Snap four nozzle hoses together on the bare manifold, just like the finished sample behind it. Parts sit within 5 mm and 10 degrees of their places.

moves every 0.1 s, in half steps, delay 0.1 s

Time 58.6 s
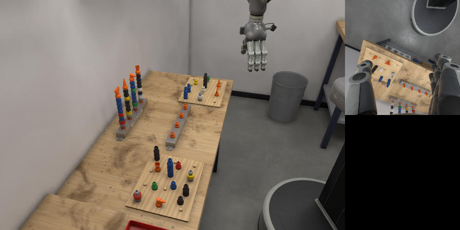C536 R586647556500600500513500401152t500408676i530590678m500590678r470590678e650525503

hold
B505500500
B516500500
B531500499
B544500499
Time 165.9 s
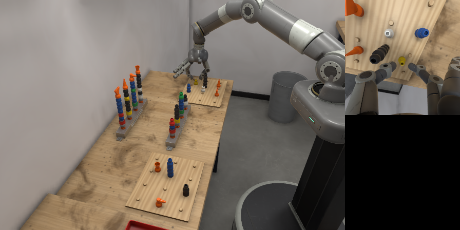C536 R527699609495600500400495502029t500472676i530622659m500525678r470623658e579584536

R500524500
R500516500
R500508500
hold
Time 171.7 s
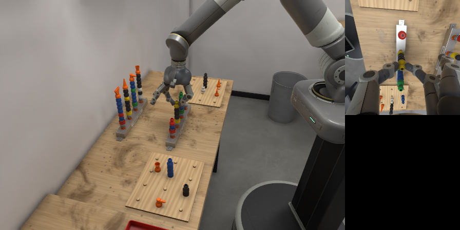C536 R498671503495600501404494528012t500480675i530598675m500515677r470608670e572539476

hold
Ri500506497m500493498r500507495
hold
hold
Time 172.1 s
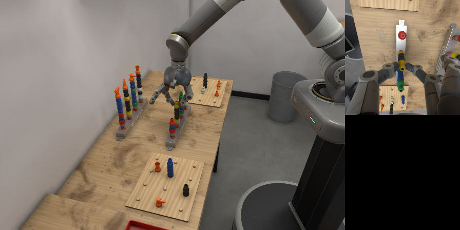C536 R498672502495600501404495528013t500480675i530604671m500516677r470608670e572539476

R500512500
R500504500i500501499r500505497
R499498502
R502494501
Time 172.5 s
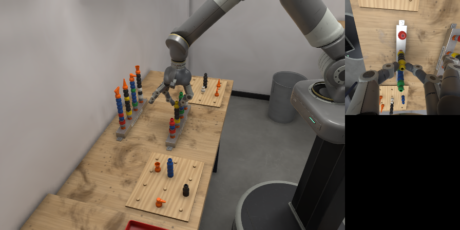C536 R498672502495600501404495528013t500480675i530607670m500516677r470612668e572539476

Rr500500499
Rt500505498m500492497r500497502
Rt500506498i500497502m500491497r500494504
Rt500507498i500495503m500489496r500492505
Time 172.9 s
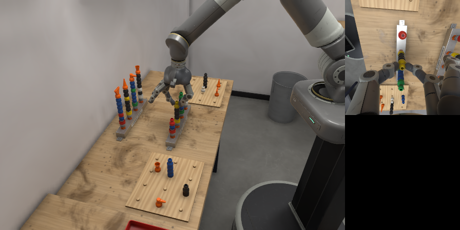C536 R498671503495600501404495528013t500480676i530608670m500516678r470612667e572538476

Rt500505498m500492497r500495503
R499500502t500502499i500501500m500497499r500501499
R499502502t500499500i500504498m500501500r500506496
R500502500t500498500m500503500
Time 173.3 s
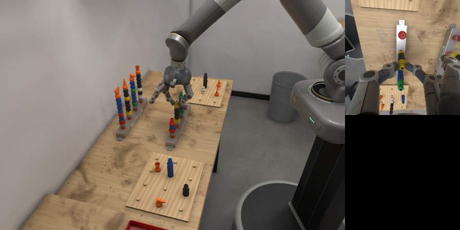C536 R498671503495600501404495528013t500479676i530605671m500516678r470608669e572538476

Rt500496500m500504500
Rt500495500m500505500
Rt500492500i500508494m500508500r500506496
Rt500494500i500511492m500506500r500509493
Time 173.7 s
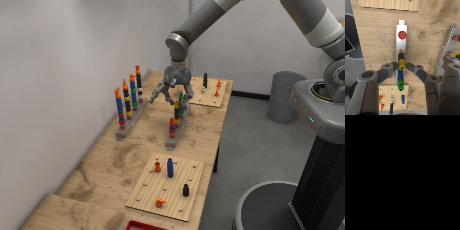C536 R498671503495600501404495528021t500476676i530608670m500520678r470612666e572539476

Rt500497500i500512491r500510493
R500490500i500510492r500507494
R500470503t500501500i500507494
R509456519500504500500r500503498
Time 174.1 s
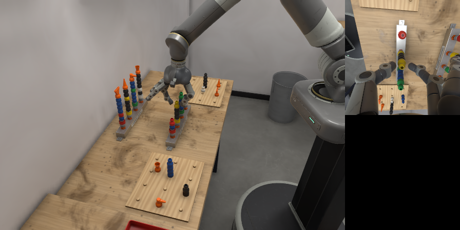C536 R498670503495600501404495528030t500471676i530621660m500525678r470622659e573538476

R521454547500506500500
R531464571500508500500
R538486585498510499500i500501499
R540506589498510499500
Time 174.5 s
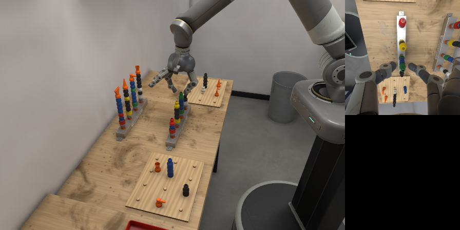C536 R503661514495600502406494533030t500472676i530624658m500525678r470625657e578534478

R538518593500510500500
R539524591501510498500
R540528589501510498500
R538532588500510500500
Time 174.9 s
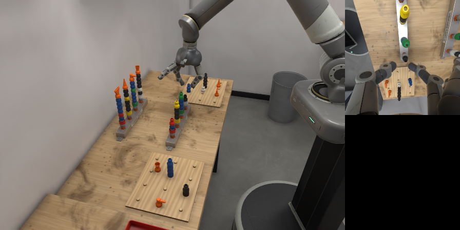C536 R512665534496600502408495540030t500472676i530625657m500525678r470625657e579536487

R538534588500510500500
R538538588502510501500
R535540586502510501500
R537542583500510500500
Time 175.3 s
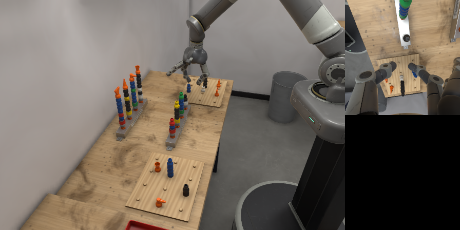C536 R519672552496600502411495546030t500472676i530625657m500525678r470625657e578541497

R536542584502510501500
R537546583502510501500
R536548581502510501500
R534550577502510501500
